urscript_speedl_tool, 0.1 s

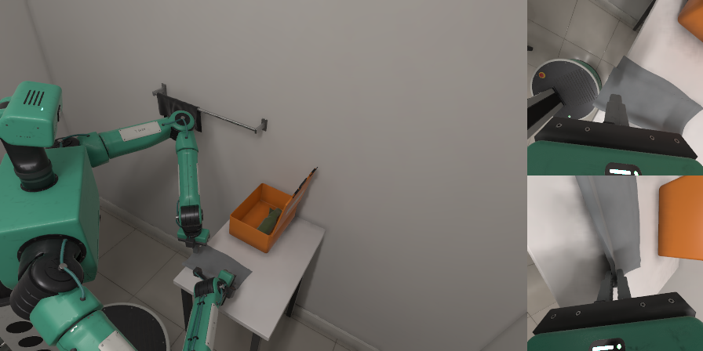R -14 1039 661, 32 74 59, 35 -67 65, 8. L -166 1008 789, 4 100 9, 98 -3 -18, 0. Base. Camera 1063, 6 61 79, 99 -10 0

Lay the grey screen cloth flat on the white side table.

speedl(in_tool([0.000, 0.000, 0.000, 0.00, 0.00, 0.00]), a=5) # right
rq_move(238) # right
speedl(in_tool([0.015, 0.013, 0.053, 0.07, -0.18, 0.55]), a=5) # left
rq_move(255) # left
set_base([0.000, 0.000, 0.00])
